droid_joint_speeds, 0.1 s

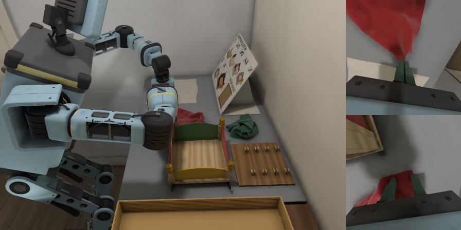R joints 112 20 -97 103 -100 83 7, 453 -37 779, -1 0 -100, -98 22 0, 38. L joints 120 41 -102 107 87 -79 -36, 489 182 803, -1 0 -100, -98 22 1, 2. Torso joints 353. Base. Camera 351 -964 1527, 12 81 -58, 98 -20 -7

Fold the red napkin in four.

[-0.02, 0.00, -0.01, -0.01, -0.02, -0.02, -0.01, 0.65, 0.00, 0.00, 0.00, 0.00, 0.00, 0.00, 0.00, 0.99, 0.000, 0.000, 0.000, 0.00]
